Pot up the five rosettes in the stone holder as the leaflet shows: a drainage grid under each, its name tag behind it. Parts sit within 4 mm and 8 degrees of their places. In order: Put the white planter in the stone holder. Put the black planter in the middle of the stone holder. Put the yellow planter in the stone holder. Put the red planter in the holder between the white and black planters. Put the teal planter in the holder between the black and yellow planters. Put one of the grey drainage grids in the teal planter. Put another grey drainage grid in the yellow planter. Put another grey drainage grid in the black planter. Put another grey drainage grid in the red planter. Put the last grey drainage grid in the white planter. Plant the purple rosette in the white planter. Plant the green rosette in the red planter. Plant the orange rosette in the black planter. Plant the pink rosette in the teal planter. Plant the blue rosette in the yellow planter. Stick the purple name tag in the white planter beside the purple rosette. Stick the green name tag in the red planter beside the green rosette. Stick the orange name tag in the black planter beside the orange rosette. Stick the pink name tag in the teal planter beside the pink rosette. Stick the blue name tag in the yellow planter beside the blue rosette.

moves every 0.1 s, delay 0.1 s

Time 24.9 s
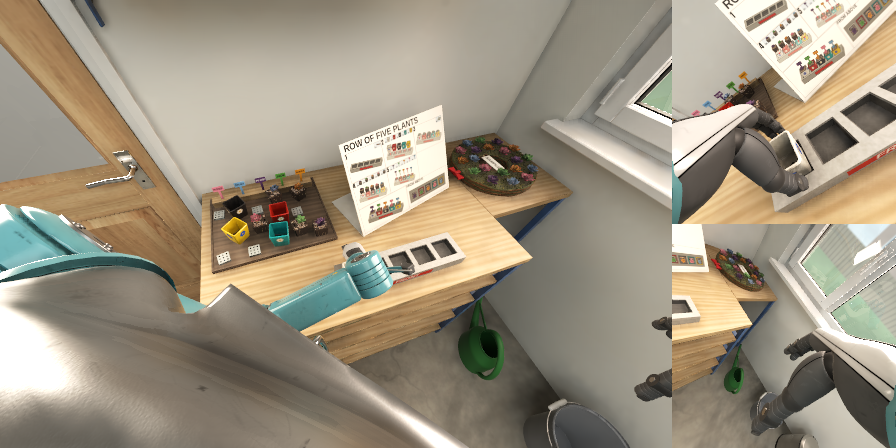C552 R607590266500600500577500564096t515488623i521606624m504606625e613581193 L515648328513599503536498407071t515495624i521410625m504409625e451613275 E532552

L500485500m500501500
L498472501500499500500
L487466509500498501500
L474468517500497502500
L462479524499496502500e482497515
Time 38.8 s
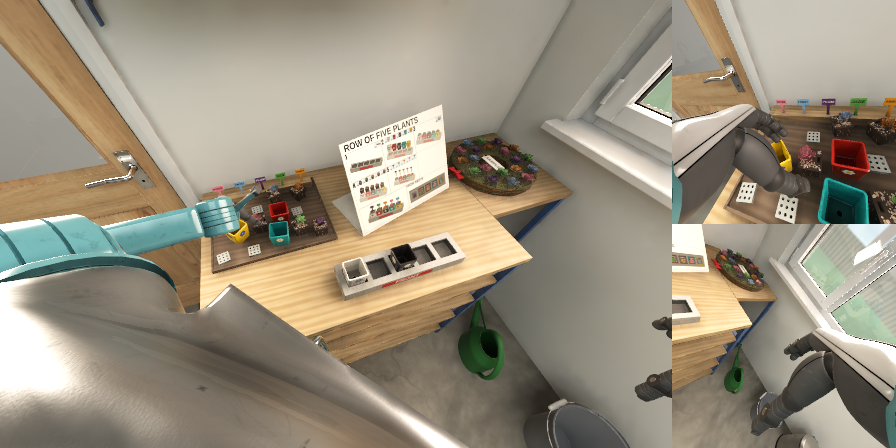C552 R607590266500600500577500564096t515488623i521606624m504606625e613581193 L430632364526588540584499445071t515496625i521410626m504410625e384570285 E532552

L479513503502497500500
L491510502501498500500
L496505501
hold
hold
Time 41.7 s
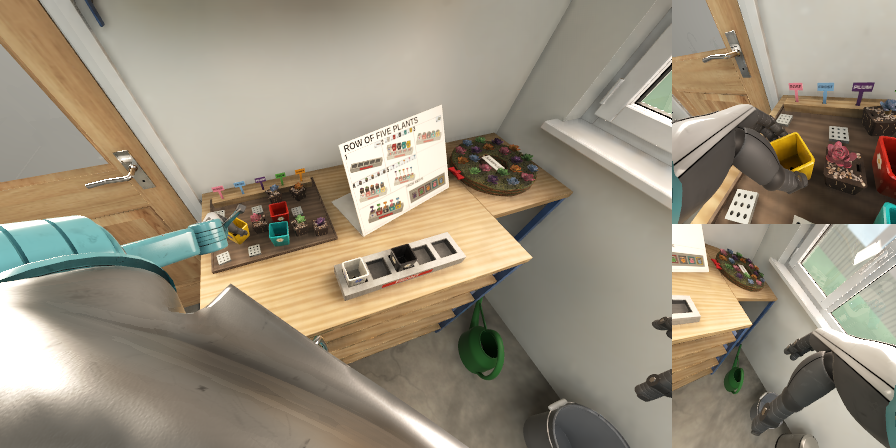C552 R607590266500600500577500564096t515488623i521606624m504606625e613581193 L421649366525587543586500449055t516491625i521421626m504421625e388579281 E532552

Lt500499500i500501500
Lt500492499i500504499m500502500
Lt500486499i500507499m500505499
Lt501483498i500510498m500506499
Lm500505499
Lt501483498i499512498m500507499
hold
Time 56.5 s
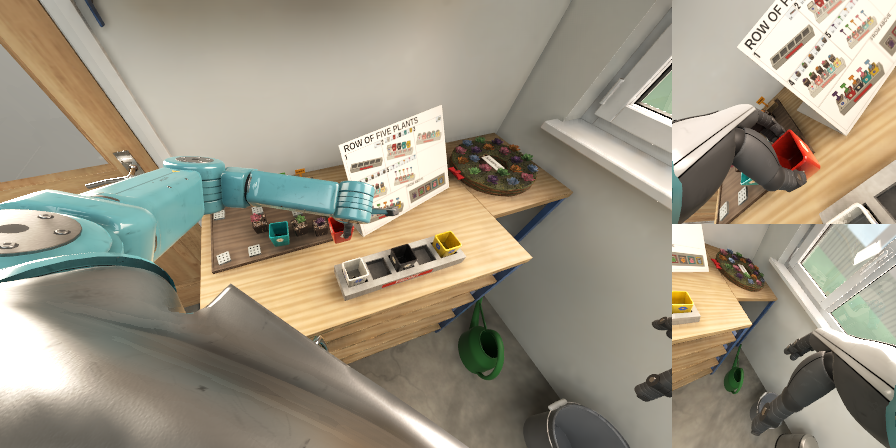C552 R607590266500600500577500564096t515488623i521606624m504606625e613581193 L508628349500600500531500405051t516487624i521422626m504422626e444575331 E532552

L546500471500499500500e549511493
L543507473e547512489
L539517475e542513485
L529523481e530512485
L514524491e514510489
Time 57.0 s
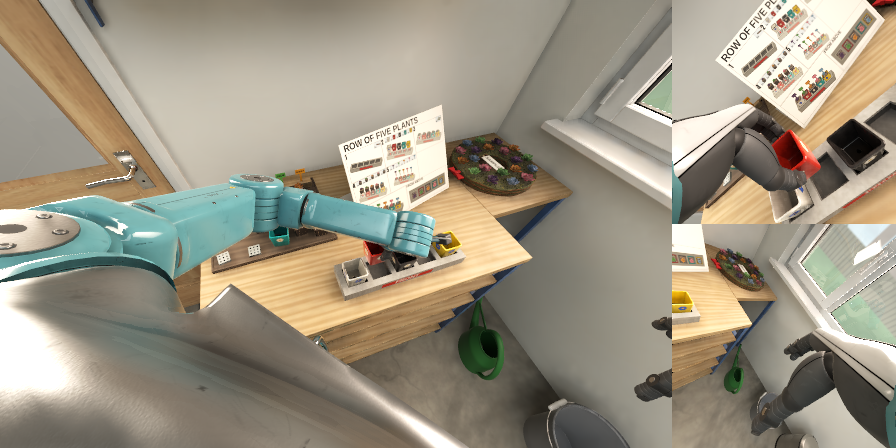C552 R607590266500600500577500564096t515488623i521606624m504606625e613581193 L529634335499600500532500405051t516487624i521422626m504422626e466581325 E532552

L503519498e502507494
L499511500e499504498
L499504500
hold
hold
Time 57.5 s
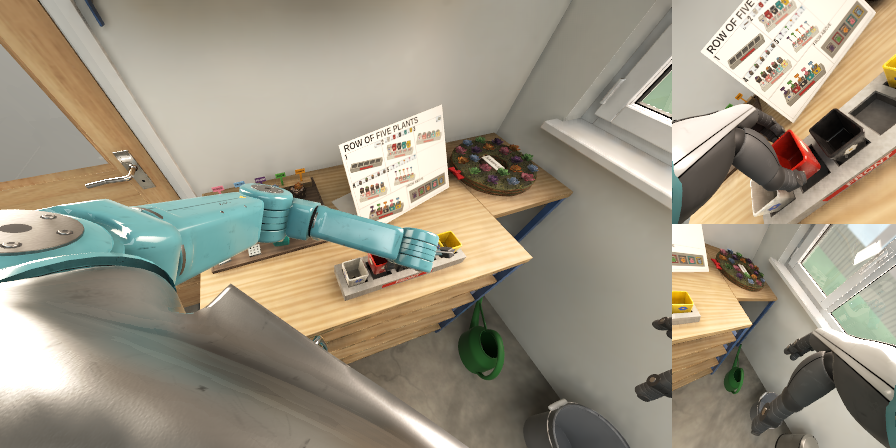C552 R607590266500600500577500564096t515488623i521606624m504606625e613581194 L530640335500600500532500405051t516487624i521422626m504422626e467583324 E532552

hold
L501507499500500501500
L502514498500501502500
L501515498
L500513499
L500510500
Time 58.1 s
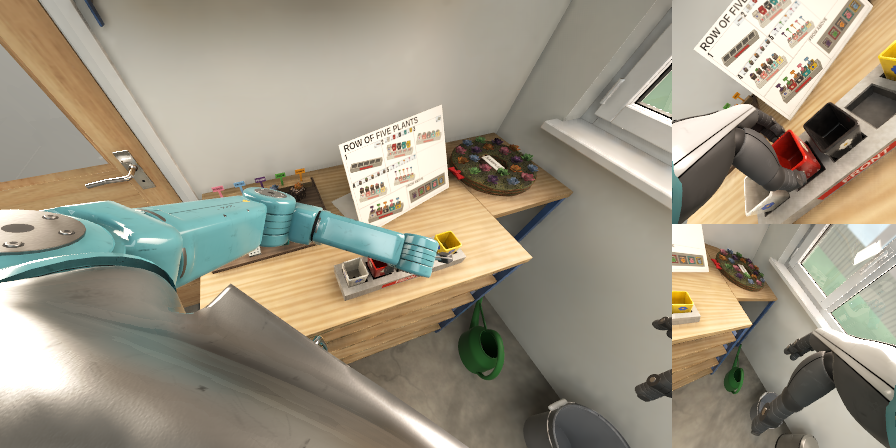C552 R607590266500600500577500564096t515488623i521606624m504606625e613581194 L531645334498600500531501405051t516487624i521422626m504422626e468585322 E532552

L500507500
hold
L500501500
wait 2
Lt500492499i500505499m500503499
Lt499500500i500501500m500501500
Lt500501500i500499500m500499500
L500501500t500501500i500498500m500498500
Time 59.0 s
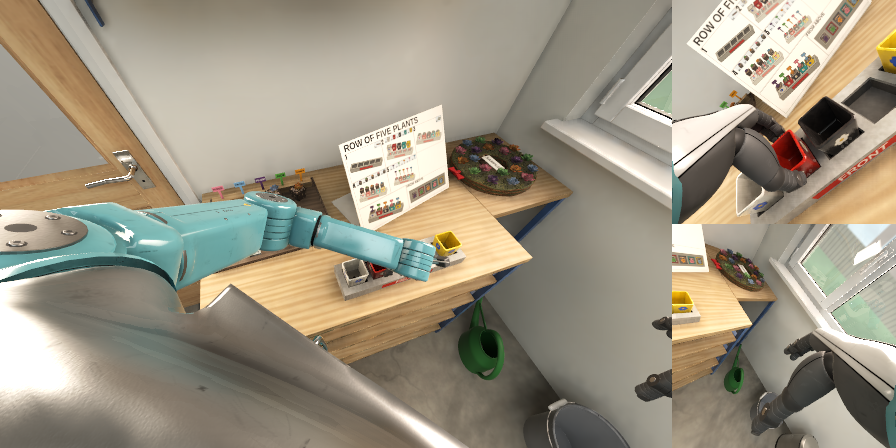C552 R607590266500600500577500564096t515488623i521606624m504606625e613581193 L531647334498600500531501405054t515489624i521421626m504421626e468586321 E532552

Lt500501500i500498500m500497500
Lt500502500i500497500m500497500
Lt500508500i500491500m500492500
Lt500507500i500491500m500491500
Lm500494500
Lt500501500
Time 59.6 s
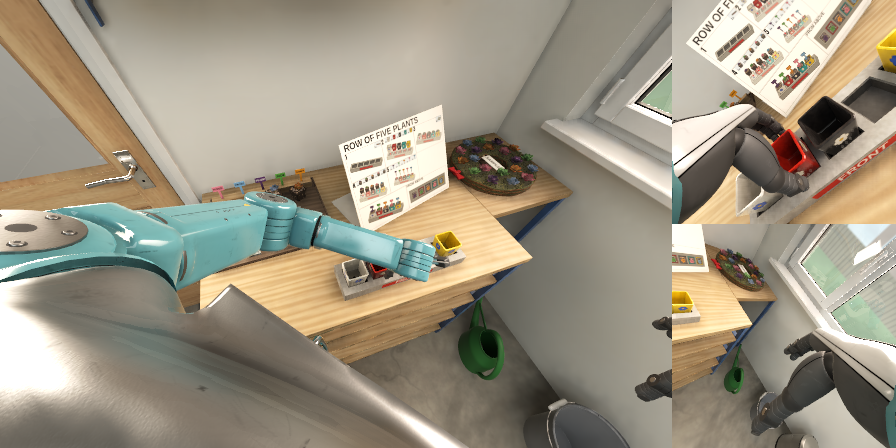C552 R607590266500600500577500564096t515488623i521606624m504606625e613581194 L531648334498600500531501405070t515496624i521411626m504411626e468586321 E532552

L500492500
L500479500
L493469503e491487512
L479466508500501499500e476485517
L465473513501502497500e460486518
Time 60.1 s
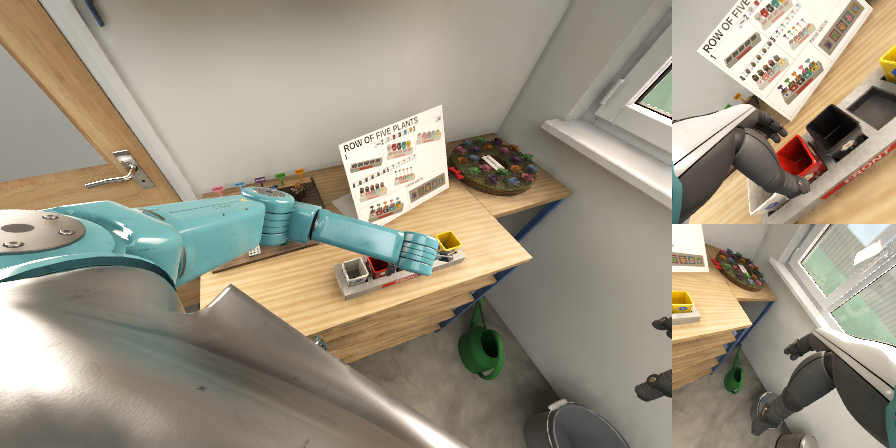C552 R607591266500600500577500564096t515488623i521606624m504606625e613581193 L528638335499600500530501405071t515496624i521410626m504411626e463582326 E532552

L455485517501502497500
L451495519500502497500
L450499520500503497500
L449500520501503496500
L449500519501502496500e441478497
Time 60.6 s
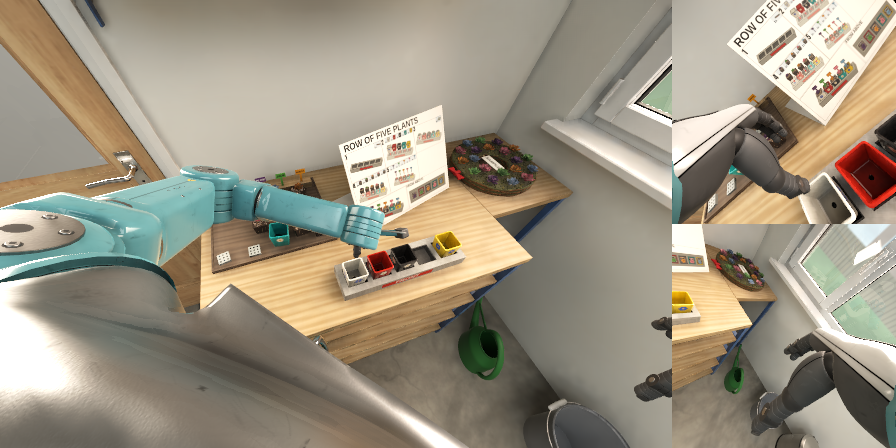C552 R607591266500600500577500564096t515488623i521606624m504606625e613581193 L504632345505600502526500403071t515496624i521410626m504411626e433575329 E532552

L449500519501502496500e444474493
L450500519500503496500e446472488
L449500519500503496500e450470484
L449500520501502496500
L450501520501502497500
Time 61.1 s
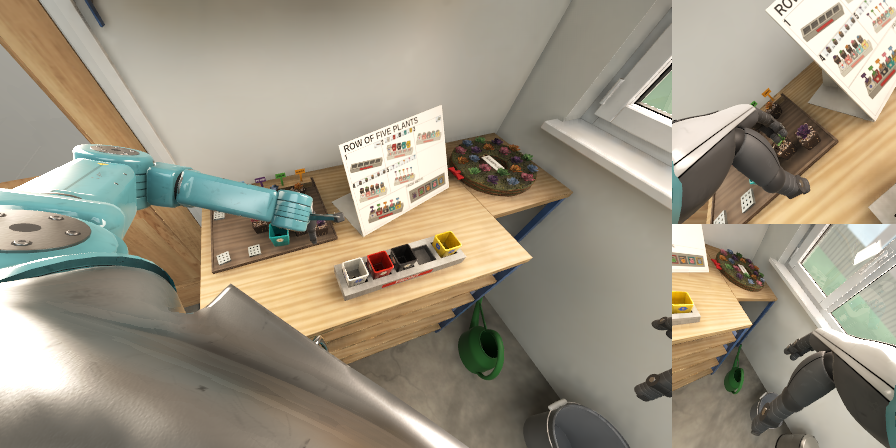C552 R607590266500600500577500564096t515488623i521606624m504606625e613581193 L477632355513599503521500402071t515496624i521410626m504411626e405560323 E532552

L450502519500502497500
L459506516
L474510510501501498500
L487511505
L494507502
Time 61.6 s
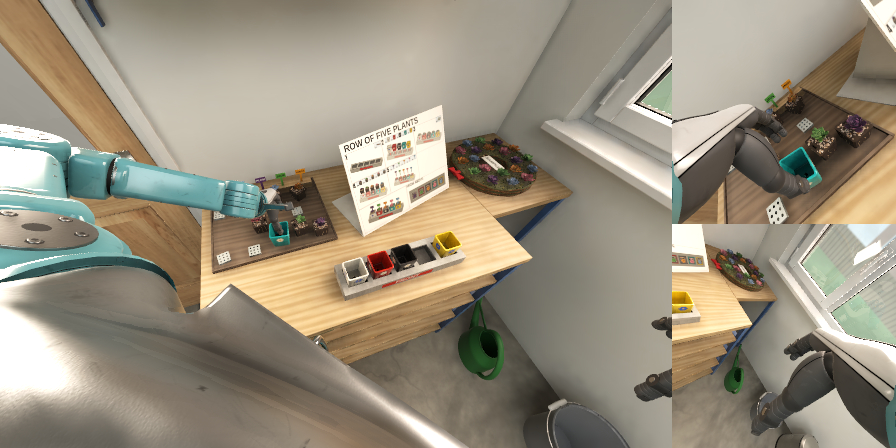C552 R607590266500600500577500564096t515488623i521606624m504606625e613581193 L457636363517598503518500402071t515496624i521410626m504411626e394551316 E532552

L498503501
hold
L500501500
hold
hold
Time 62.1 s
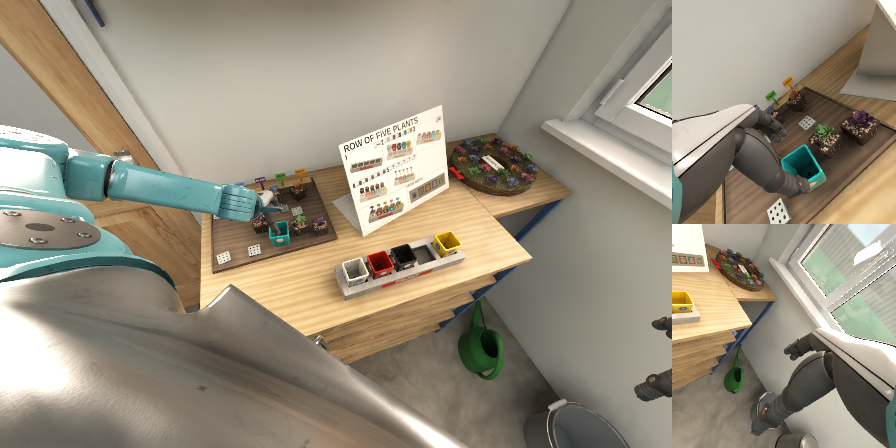C552 R607590266500600500577500564096t515488623i521606624m504606625e613581193 L456637363517598503518500402071t515496624i521410626m504411626e394551316 E532552

hold
L501509500
L501518499
L501523499
L500523500
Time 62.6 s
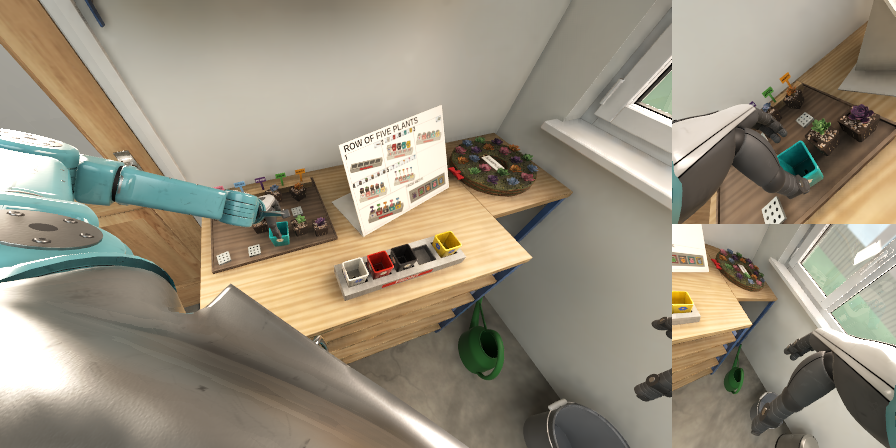C552 R607590266500600500577500564096t515488623i521606624m504606625e613581193 L457643363517598503518500402071t515496624i521410626m504411626e396554317 E532552

L500518500
L500513499
L500507500
hold
hold
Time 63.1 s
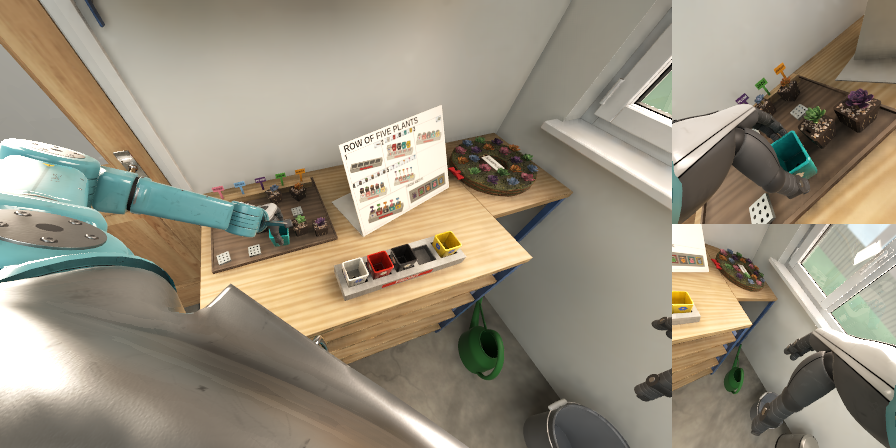C552 R607590266500600500577500564096t515488623i521606624m504606625e613581193 L457649363517598503518500402071t515496624i521410626m504411626e398558317 E532552

hold
Lt500494500i500504500m500505500
hold
Lt500495500i500504500m500505500
Lt500495500i500505500m500505500
Lt500495500m500505500
Li500505500m500505500
